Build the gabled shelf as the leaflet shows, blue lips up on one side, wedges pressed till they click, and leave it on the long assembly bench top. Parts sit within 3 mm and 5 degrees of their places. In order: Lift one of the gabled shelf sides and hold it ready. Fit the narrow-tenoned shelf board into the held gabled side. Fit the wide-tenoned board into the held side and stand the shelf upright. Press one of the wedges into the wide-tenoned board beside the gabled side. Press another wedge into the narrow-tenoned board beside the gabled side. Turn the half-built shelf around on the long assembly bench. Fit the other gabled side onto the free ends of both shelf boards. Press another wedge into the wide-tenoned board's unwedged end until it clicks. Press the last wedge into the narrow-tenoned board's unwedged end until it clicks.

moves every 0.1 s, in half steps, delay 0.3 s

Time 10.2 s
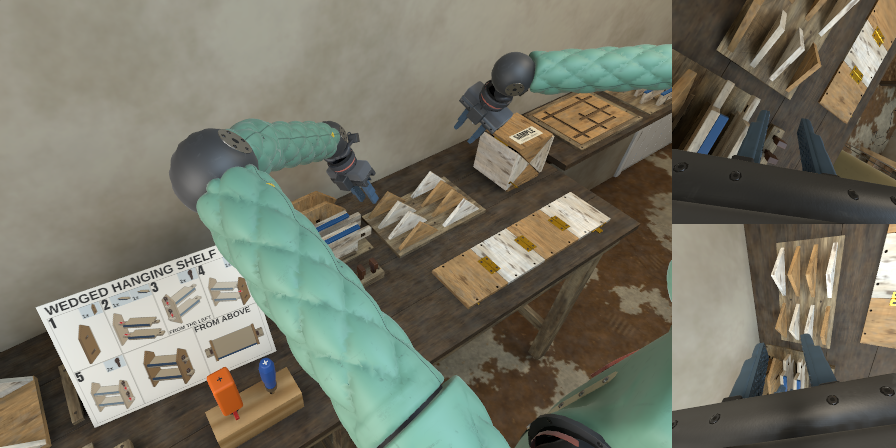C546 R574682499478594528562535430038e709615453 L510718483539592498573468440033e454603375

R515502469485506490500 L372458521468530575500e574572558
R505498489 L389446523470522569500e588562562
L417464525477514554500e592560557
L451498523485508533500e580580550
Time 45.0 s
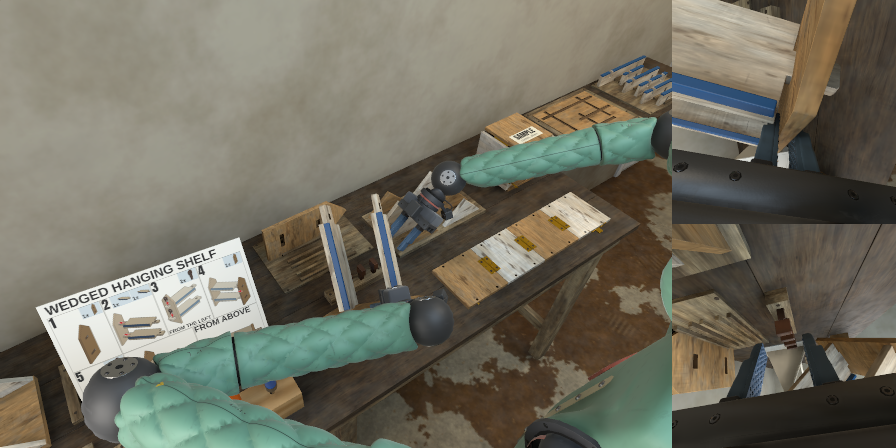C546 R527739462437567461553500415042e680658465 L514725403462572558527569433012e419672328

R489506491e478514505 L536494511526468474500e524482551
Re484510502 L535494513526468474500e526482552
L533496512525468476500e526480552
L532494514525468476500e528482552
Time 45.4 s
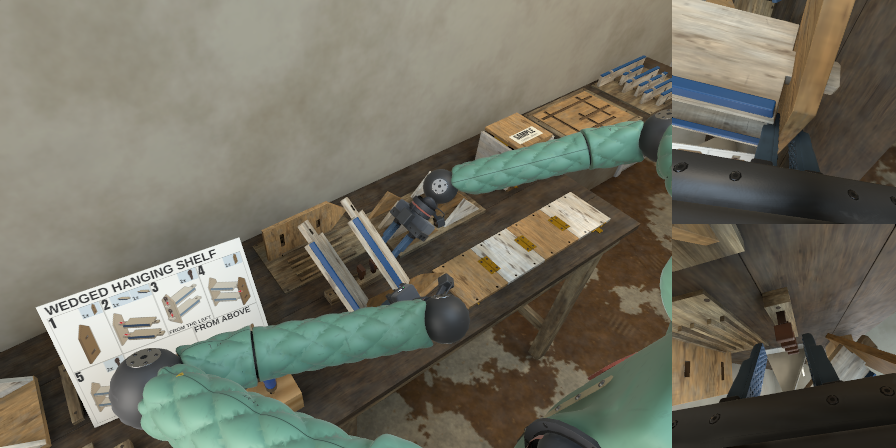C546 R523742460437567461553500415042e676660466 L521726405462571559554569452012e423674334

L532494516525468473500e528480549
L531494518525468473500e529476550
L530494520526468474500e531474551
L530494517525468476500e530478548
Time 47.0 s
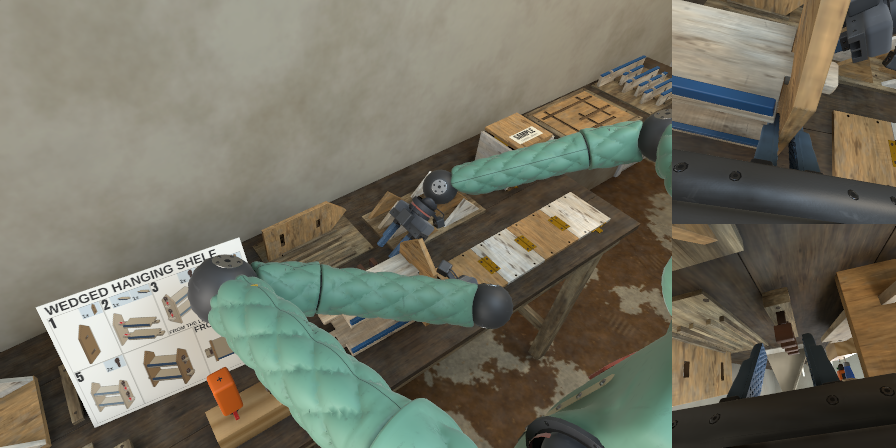C546 R523742460437567461552500415042e675659466 L543733422459563565584500553012e447661370

hold
R486512488e473514501 L497498498501500506500e507486507
R470526480e456522505 L495498497e510474511
R463530476e451526506 L494498498501498506500e506480509
R468526479e457526503 Le505496508
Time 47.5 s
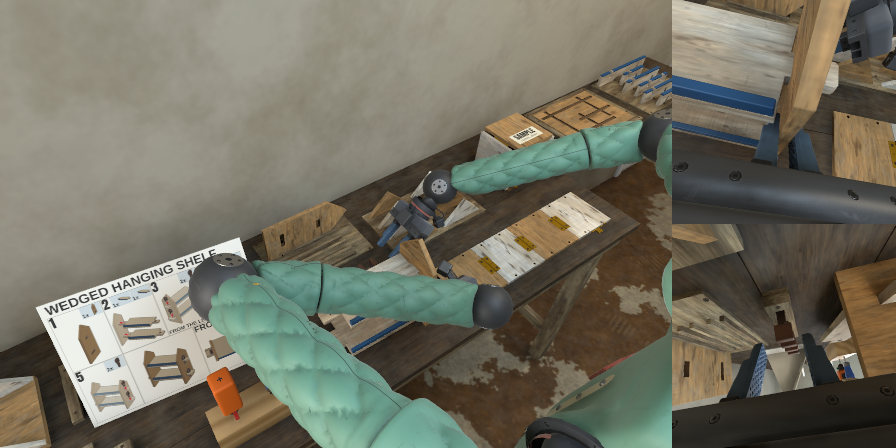C546 R523742460437567461552500415042e674660466 L543733422459563565585500553012e448660371

R480514487
hold
hold
R502496497502498501460 L501496496
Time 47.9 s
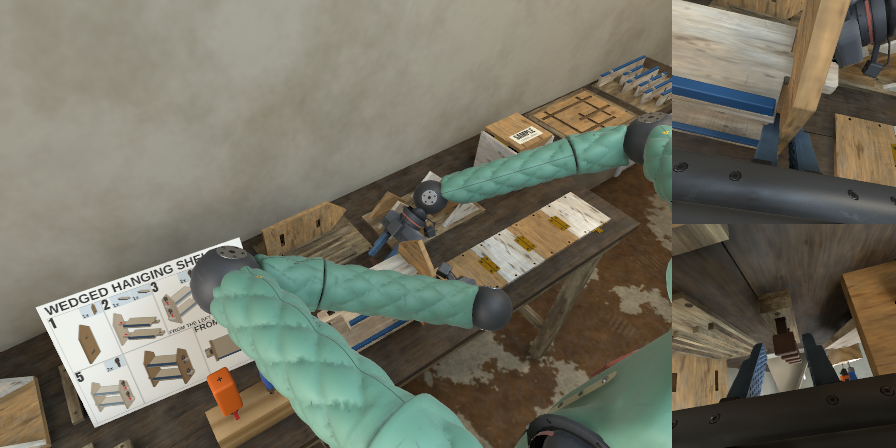C546 R516749456437567461553500415042e667663467 L543733422458562566584501554012e449658372

R501496496502498501460
R498496496500500500460
hold
R499498497500500500475
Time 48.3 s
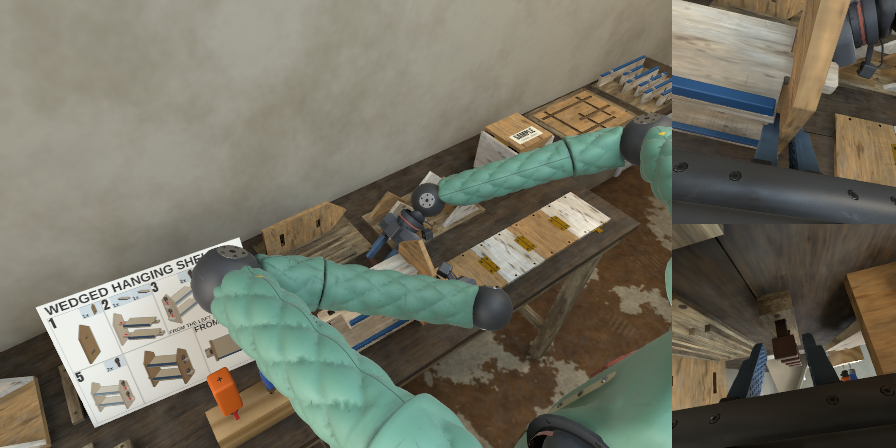C546 R516749456437567461553501415042e667663467 L543733422457562566584501554012e449658372

hold
hold
hold
hold
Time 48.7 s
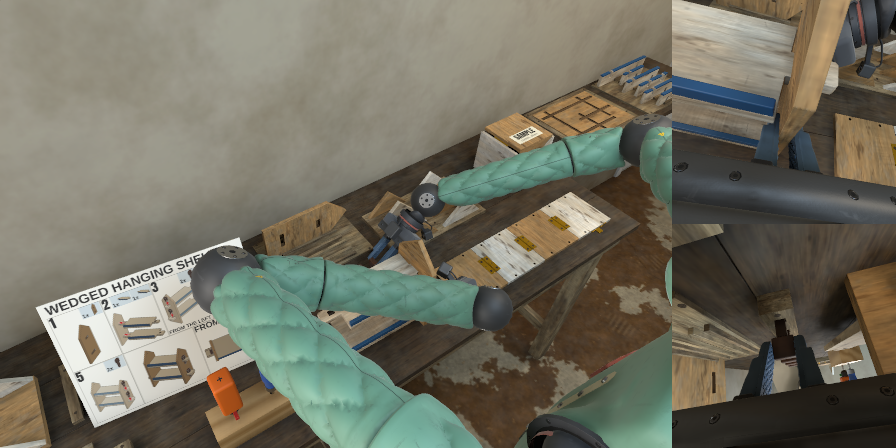C546 R516749456436566461553501415024e667663467 L543733422457562566584501554012e449658372

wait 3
R499494497
R499472497
R505448496
R527434491497500498500e523470501
R553434484488500497500
R576448471481500497500
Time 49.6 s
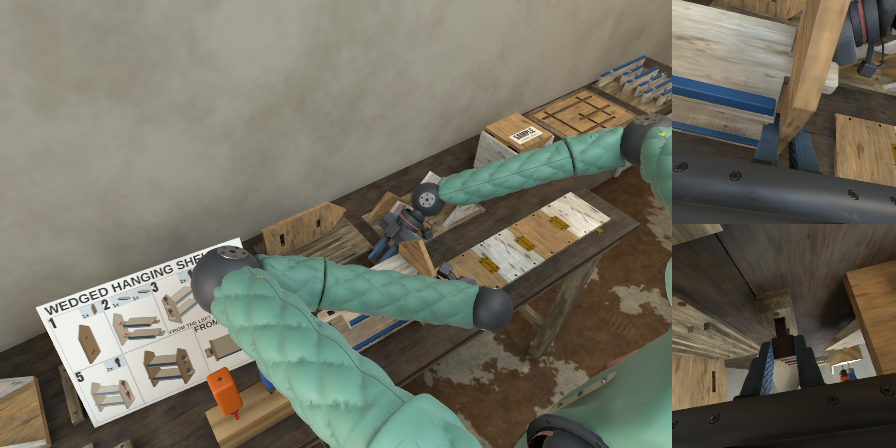C546 R516747456436566461553501415024e668663467 L543733422457562566584501554012e449658372

R585472453477500495500e570508476
R577490429477500495500e557510478
R555500416481498497500e537512484
R534504426487498498500
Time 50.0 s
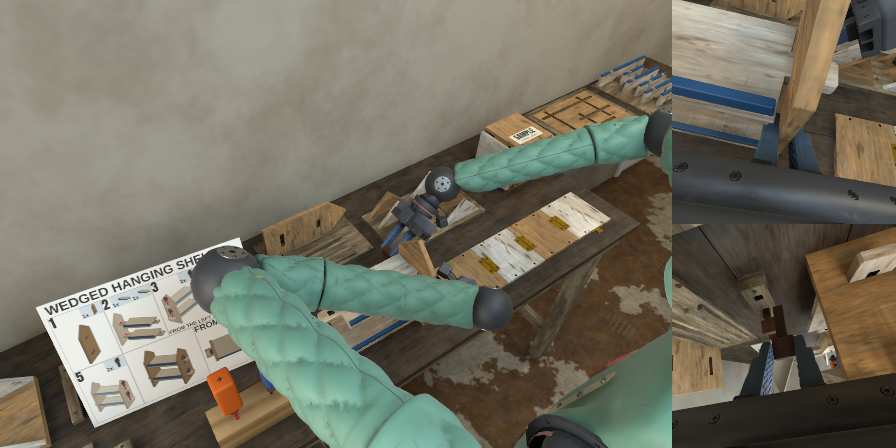C546 R529734451438564454552491415024e684656464 L543733422457562566584501554012e449658372

R521502442
R511500469
R505500489
hold
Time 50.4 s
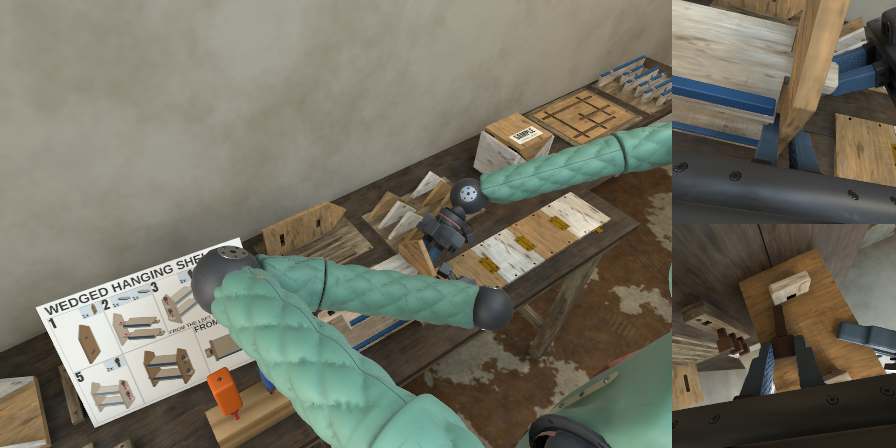C546 R540734436439559447553480417024e692657461 L543733422458562566584500554012e448658372

hold
hold
hold
R498496496
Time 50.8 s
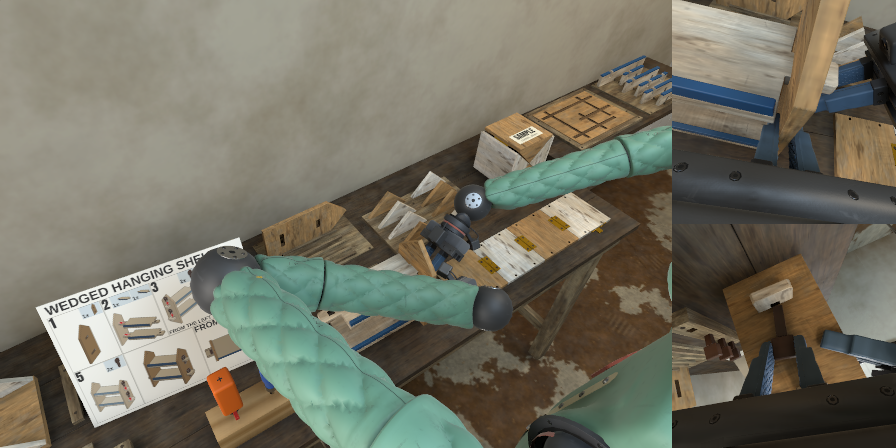C546 R541735434439559447553479418024e692658460 L543733422457562566584501554012e449658372

R497496493
hold
hold
hold
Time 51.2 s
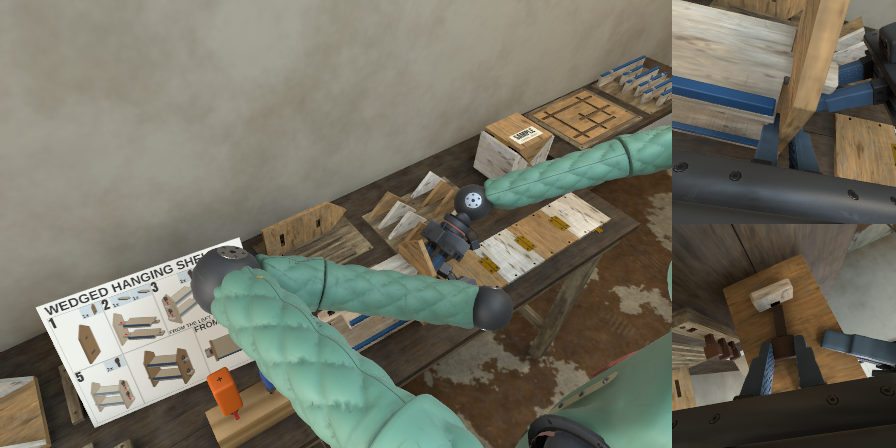C546 R541735434439559447553479418024e692657460 L543733422457562566584501554012e449658372

R498498496
R495502497498498503500
R493504496
R496504495498500503500
R497502498
R497502501
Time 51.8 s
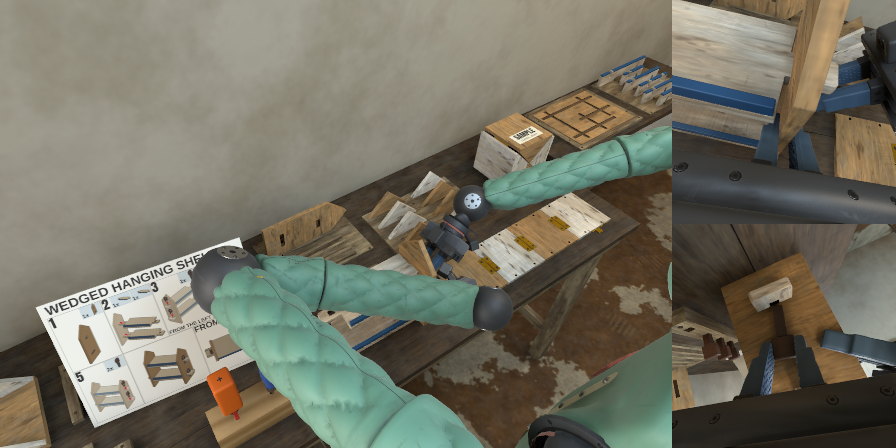C546 R540735434439558446553479418024e692658460 L543733422457562566584501554012e449658372

R497500501502500501500
R499502497506500502500
R501504496509500504500
R502506494513500506500
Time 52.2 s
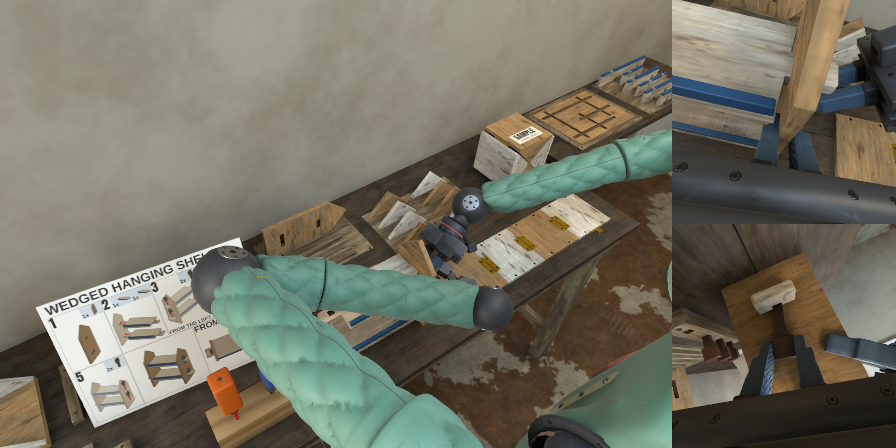C546 R540736434439556445554479418024e692660460 L543733422457562566584501554012e449658372

R502506494514500507500e500500500
R503504492512500508500
R503506492512502508500
R504508491513500506500
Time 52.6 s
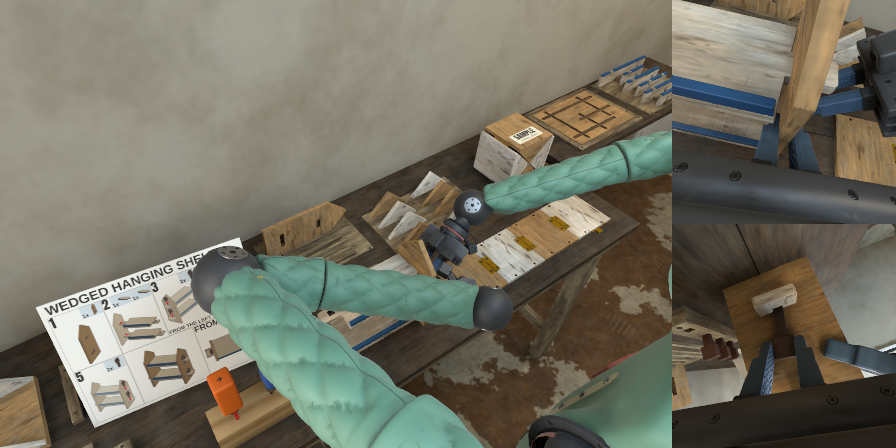C546 R540738433437558448555486417024e693660460 L543733422457562566584501554012e449658372

R503510492512500503500
R503510492511500502500
R501508496
R501508496503500499500
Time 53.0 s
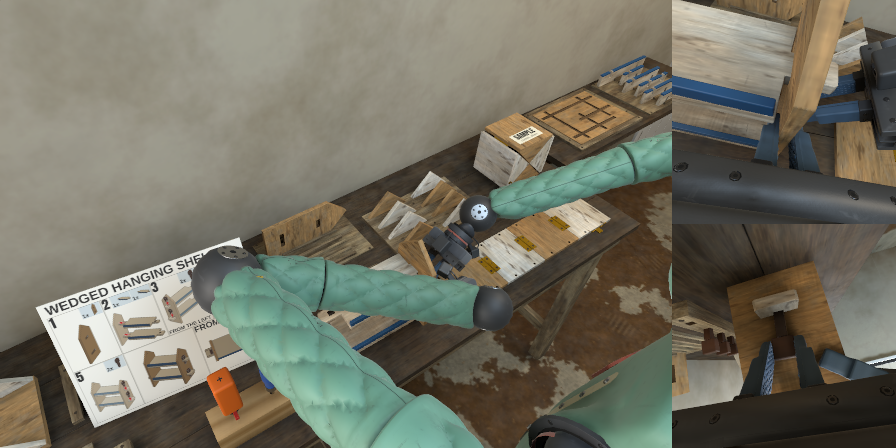C546 R541739432433558454555497416024e695660459 L543733422457562566584501554012e449658372

R501510496504500498500
R501512496
R498512496502498497500
R498510496502500497500
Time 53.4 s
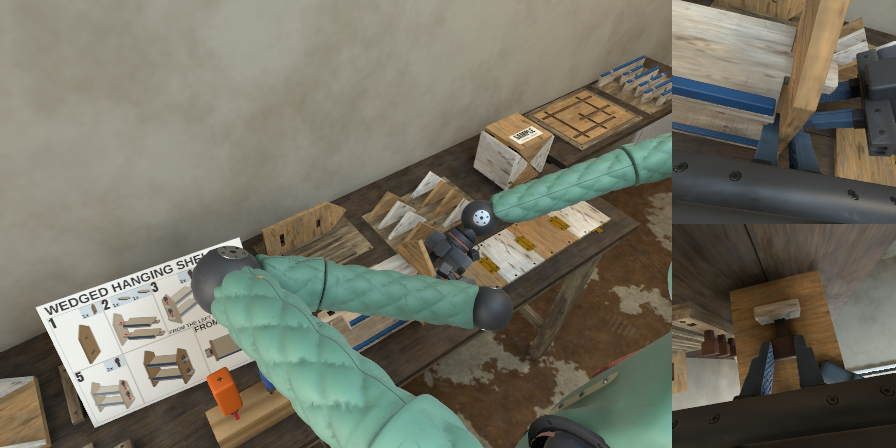C546 R541741432433560456555500416024e695660459 L543733422457562566584501554012e449658372

R498508496502500497500
R498510496502500497500e483500508
R498512496502500497500
R498512496
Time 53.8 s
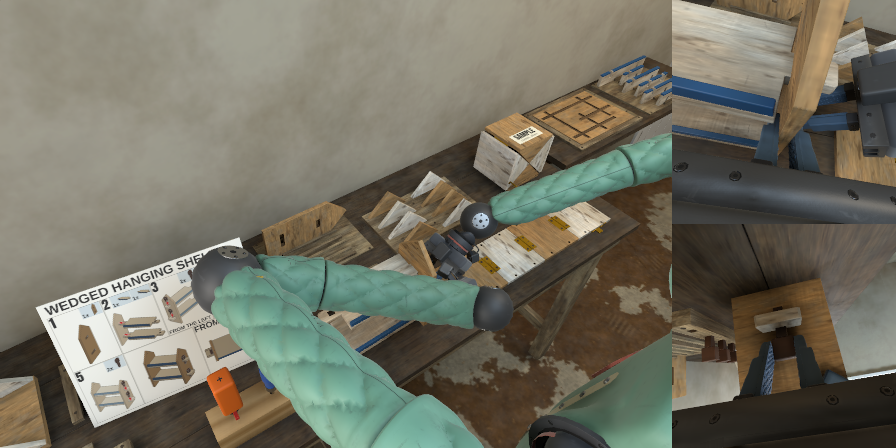C546 R541743431434561457555501416024e693660459 L543733422457562566584501554012e449658372

R499510497
R499512497
R499514497
R499514497
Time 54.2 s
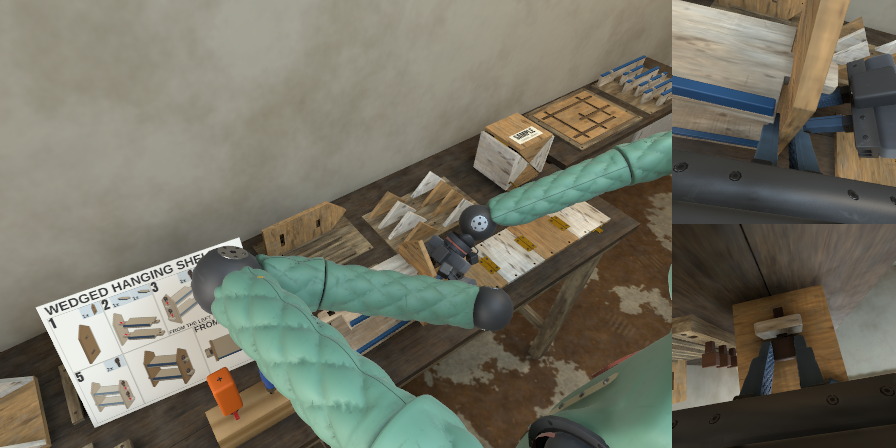C546 R541745431435562457555500416024e692660460 L543733422457562566584501554012e449658372

hold
R499514497
hold
hold
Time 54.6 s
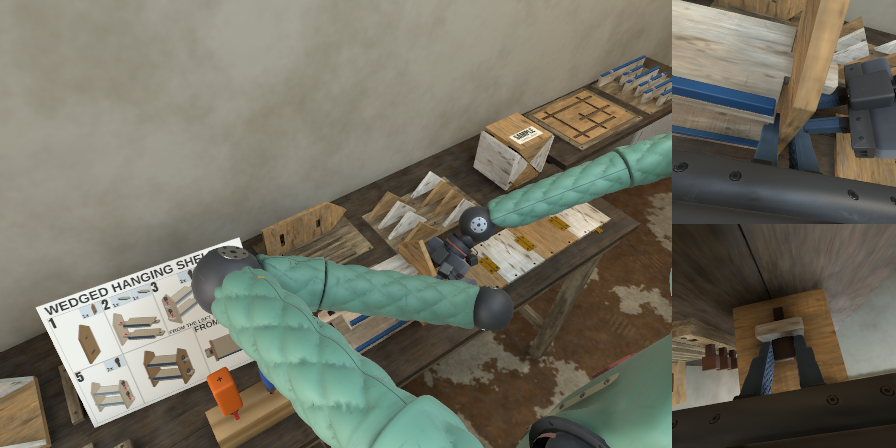C546 R541747431434562457555501417025e692661460 L543733422457562566584501554012e449658372

R499500497501500498500
R499490497500498500500
R501488496
R499488494
hold
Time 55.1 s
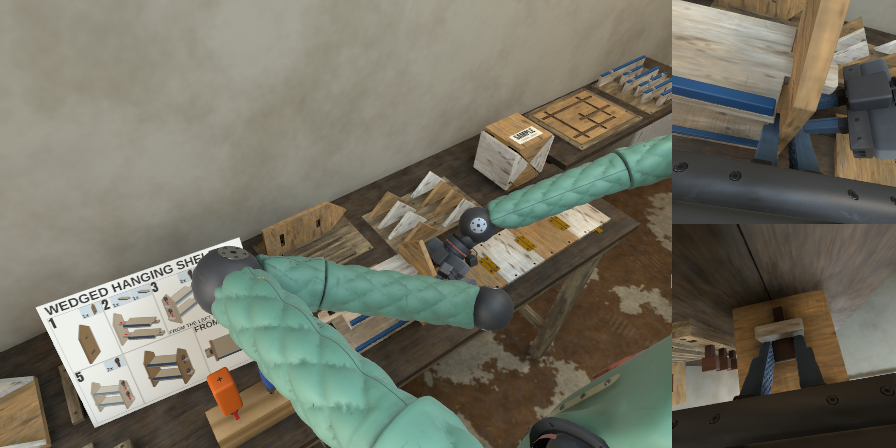C546 R541747431434562457555500417024e692661460 L543733422457562566584501554012e449658372

hold
hold
hold
hold
